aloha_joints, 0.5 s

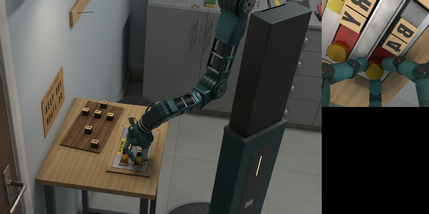R joints -94 3 91 -30 -69 -128, 107 367 38, 0 -1 -100, -69 -73 1, 25, tips 0 -21 152, 17 10 152, -18 11 152. Torso joints 837. Base. Camera -946 1174 1239, 62 -53 -58, -61 -79 7
[-1.638, 0.058, 1.594, -0.531, -1.198, -2.238, 0.17, 0.000, -0.021, 0.152, 0.017, 0.010, 0.152, -0.018, 0.011, 0.152, 0.837, 0.000, 0.000, 0.000]

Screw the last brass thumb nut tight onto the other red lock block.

[-1.628, 0.040, 1.611, -0.494, -1.144, -2.321, 0.04, 0.000, -0.014, 0.149, 0.007, 0.004, 0.147, -0.007, 0.004, 0.147, 0.837, 0.000, 0.000, 0.000]
